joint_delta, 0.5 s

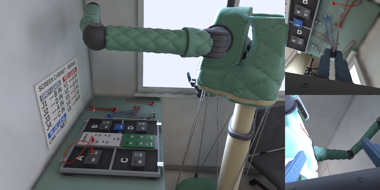R joints -45 28 -11 130 -8 77 58, 244 -189 1178, 20 47 86, 98 -15 -14, 110. L joints 94 41 -82 93 99 -101 88, 821 189 1410, -8 -5 -100, 56 -83 0, 11. Torso joints 937. Base. Camera -108 1272 1664, 44 -80 -41, -87 -48 1

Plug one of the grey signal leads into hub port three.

L502503502501503496499489 B500500500
